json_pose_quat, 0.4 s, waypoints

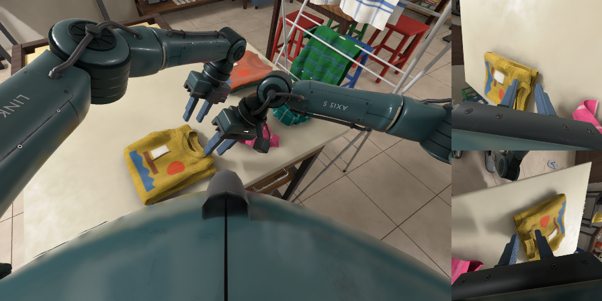R 402 27 846, -13 59 -80, -40 70 59, 34. L 516 91 846, -28 48 -83, 41 -72 -55, 34. Base. Head 0 55. Camera 101 0 1273, 57 0 -82, 0 -100 0
{"right": {"position": [0.402, 0.027, 0.846], "rotation": [0.004, -0.218, 0.923, 0.318], "gripper": 0.034}, "left": {"position": [0.516, 0.091, 0.846], "rotation": [0.280, -0.925, -0.245, 0.075], "gripper": 0.034}, "base": [0.000, 0.000, 0.000], "head": [0.001, 0.961]}

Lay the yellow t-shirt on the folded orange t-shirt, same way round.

{"right": {"position": [0.412, 0.009, 0.869], "rotation": [0.019, -0.229, 0.939, 0.256]}, "left": {"position": [0.523, 0.088, 0.873], "rotation": [0.193, -0.947, -0.250, 0.051]}}
